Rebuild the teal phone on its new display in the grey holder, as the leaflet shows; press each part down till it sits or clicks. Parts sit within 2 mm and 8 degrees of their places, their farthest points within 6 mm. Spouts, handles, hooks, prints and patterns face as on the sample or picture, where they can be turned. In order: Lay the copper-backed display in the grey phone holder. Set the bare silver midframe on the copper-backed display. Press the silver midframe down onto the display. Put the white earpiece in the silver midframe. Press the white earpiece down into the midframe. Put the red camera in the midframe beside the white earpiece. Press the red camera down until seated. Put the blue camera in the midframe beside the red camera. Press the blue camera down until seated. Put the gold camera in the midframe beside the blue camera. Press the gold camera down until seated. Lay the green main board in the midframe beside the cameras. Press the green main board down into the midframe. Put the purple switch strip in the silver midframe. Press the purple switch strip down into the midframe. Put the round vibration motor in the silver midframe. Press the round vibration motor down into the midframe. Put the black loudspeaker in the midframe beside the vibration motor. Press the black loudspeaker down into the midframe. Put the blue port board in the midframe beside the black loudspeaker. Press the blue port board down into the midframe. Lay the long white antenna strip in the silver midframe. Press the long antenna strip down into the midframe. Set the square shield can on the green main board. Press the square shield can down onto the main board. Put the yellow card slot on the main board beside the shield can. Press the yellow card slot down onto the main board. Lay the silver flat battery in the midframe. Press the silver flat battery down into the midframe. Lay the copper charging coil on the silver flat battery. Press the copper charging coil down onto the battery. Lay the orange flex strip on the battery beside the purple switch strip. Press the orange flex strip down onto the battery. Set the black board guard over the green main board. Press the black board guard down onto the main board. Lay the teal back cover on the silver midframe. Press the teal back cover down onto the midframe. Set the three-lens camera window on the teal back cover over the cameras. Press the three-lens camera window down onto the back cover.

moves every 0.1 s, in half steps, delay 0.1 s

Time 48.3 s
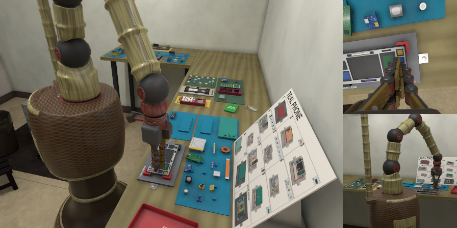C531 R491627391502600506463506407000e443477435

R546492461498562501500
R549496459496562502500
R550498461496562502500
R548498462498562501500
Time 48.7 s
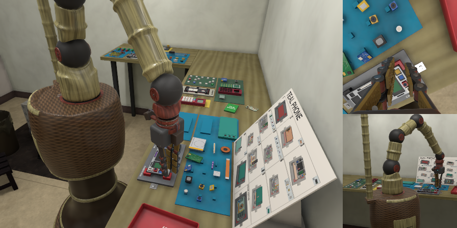C531 R499626384502600504432504427020e447480433

R547496463498562501500
R546496461498562501500
R548496460496562502500
R548498460498562501500
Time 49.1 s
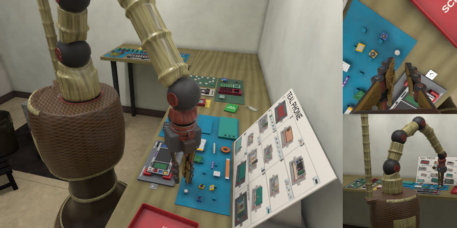C531 R510626375502600501406502467020e453484429

R547502463499562503500
R545508464499560503500
R535516470498552501500
R524520480498542501500
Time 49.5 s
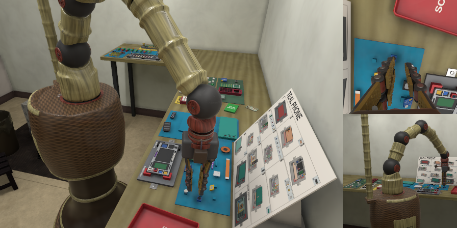C531 R519627368500600500400500504020e460491424

R509514491500526500500
hold
hold
hold
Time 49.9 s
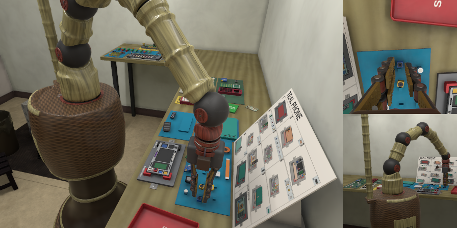C531 R522631366499600500403499524020e463495422

R498496501
R498502501
R498512501499498498500
R497518499
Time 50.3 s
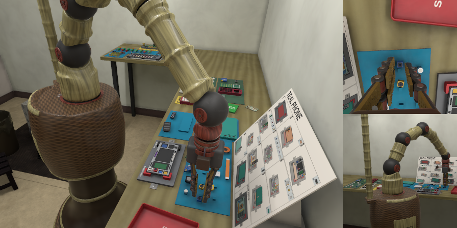C531 R522631366499600500403499523020e463495422

R496518500
R498512501
hold
R498498501
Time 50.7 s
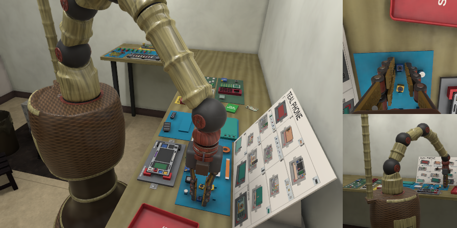C531 R522635366500600500403500523020e464497421

hold
hold
R498496501500500500489
hold
hold
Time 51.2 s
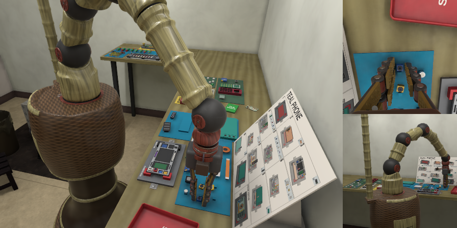C531 R522635366500600500403500523020e464497421

hold
hold
hold
hold
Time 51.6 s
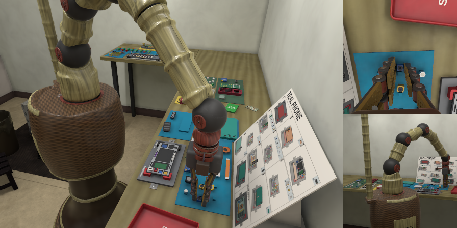C531 R522635366500600500403500523017e464497421

hold
R496488502499498498500
R496472502499494498500
R495458503500482500500
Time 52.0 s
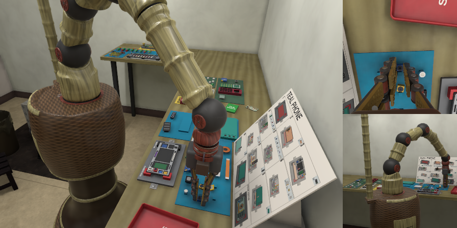C531 R522635366500600500403500522013e464497421

R490452507500466500500
R479458516500452500500
R466464527500442500500
R455476536501438502500
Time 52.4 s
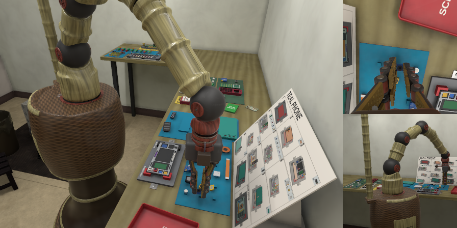C531 R521628366501600499400501506013e460491424

R452486538501438502500
R452494538500440500500
R452496538500440500500
R452496540500438500500
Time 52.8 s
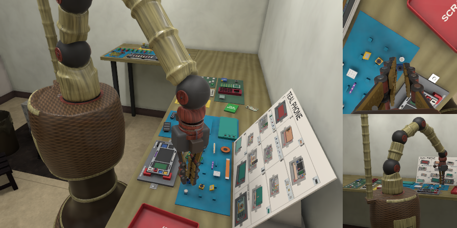C531 R512624374501600499408500460013e455485429

R451496541501438502500
R450498539501438502500
R450498539501438502500
R452502538500440500500
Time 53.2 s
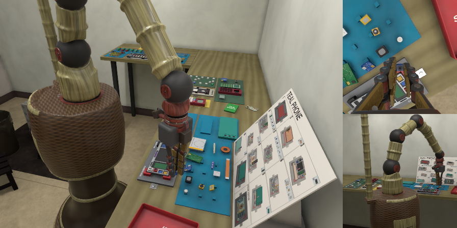C531 R503624382500600500433500425013e449480433

R455508536500442500500
R463514529500450500500
R472522520501464502500
R484520512500478500500
